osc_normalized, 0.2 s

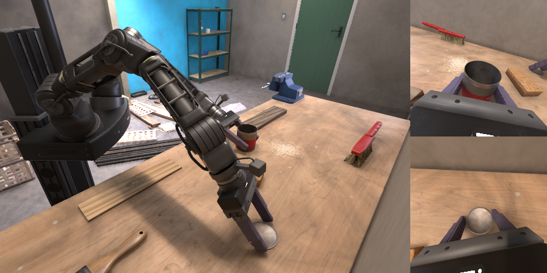R 669 -570 17, 51 -22 -83, -40 -92 0, 72. L 704 -200 31, 72 -59 -37, -63 -78 0, 71. Camera 528 -906 463, 1 86 -50, 100 -1 1

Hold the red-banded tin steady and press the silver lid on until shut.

[-0.003, 0.050, 0.155, -0.002, 0.003, 0.087, -0.14, 0.000, 0.000, 0.000, 0.000, 0.000, 0.000, -0.11]
